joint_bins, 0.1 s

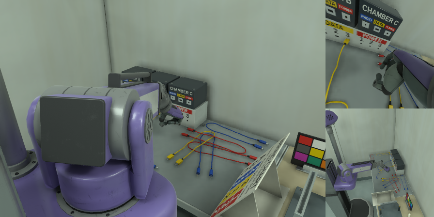R joints -36 71 52 -23 -42 65, 567 337 843, -3 24 -97, 98 -19 -7, 1, tips 18 33 104, 18 63 104, 6 36 87, -9 31 78, -18 32 70. Torso joints 714. Base. Camera -125 -338 1423, 62 63 -46, 71 -71 -2

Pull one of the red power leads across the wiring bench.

137 129 139 143 131 105 4 128 128 128 128 128 128 128 128 128 128 128 128 128 128 128 128 128 128 128
